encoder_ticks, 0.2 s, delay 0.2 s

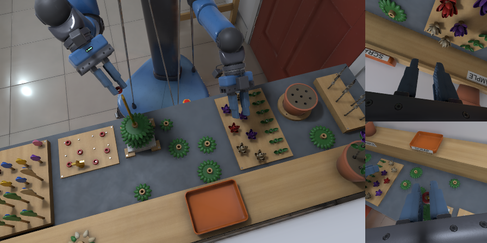R joints -16 18 129 29 -99 161, 524 24 328, 48 64 -60, 80 -60 0, 17. L joints 21 -18 130 1 -60 11, 463 362 146, 75 27 -61, -46 87 -18, 28. Torso joints 641. Base. Camera 867 241 883, -43 -7 -90, -12 99 -2
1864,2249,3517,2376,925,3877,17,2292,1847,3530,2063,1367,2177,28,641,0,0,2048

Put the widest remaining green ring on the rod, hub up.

1855,2251,3509,2367,934,3879,0,2330,1908,3470,1902,1346,1866,28,641,0,0,2048
